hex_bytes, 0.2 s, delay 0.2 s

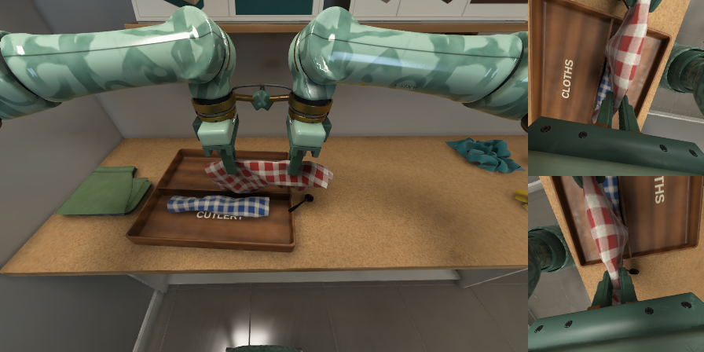R 63 263 285, -8 100 0, 1 0 100, 13. L -71 263 286, 7 100 0, -1 0 -100, 11. Base. Head 0 46. Camera 1266, 0 72 70, 100 0 0

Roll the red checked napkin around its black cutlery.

800800800800800800E73800800800800800800EB37FE7F0800800800
